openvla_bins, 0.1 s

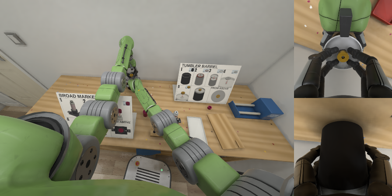R -130 -146 878, -25 -27 93, -95 25 -18, 102, tips 18 -60 148, 18 58 149, -18 57 150, -18 -59 149. L -130 -192 821, 0 59 80, -95 25 -19, 20, tips 18 18 147, 18 -19 147, -18 -18 147, -18 18 146. Base. Camera 680, 0 -60 -80

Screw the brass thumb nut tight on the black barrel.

128 128 128 128 128 128 176 128 128 128 128 128 128 128 128 128 128 128 128 128 128 128 128 102 92 41 128 128 128 128 128 128 128 128 128 128 128 128 128 128 128
